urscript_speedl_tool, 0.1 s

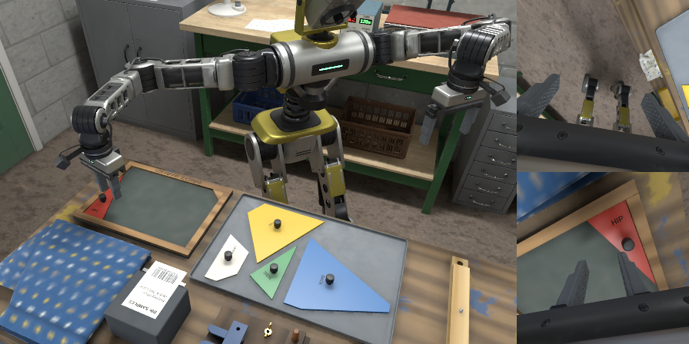R -367 697 775, 0 100 0, -81 0 58, 40. L 442 536 803, 0 100 0, -92 0 -39, 110. Base. Camera 1627, 1 63 77, 100 -1 0

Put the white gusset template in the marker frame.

speedl(in_tool([-0.011, -0.233, -0.001, -0.01, 0.01, -0.52]), a=5) # right
rq_move(162) # right
speedl(in_tool([0.000, 0.000, 0.000, 0.00, 0.00, 0.00]), a=5) # left
rq_move(0) # left
set_base([0.000, 0.000, 0.00])
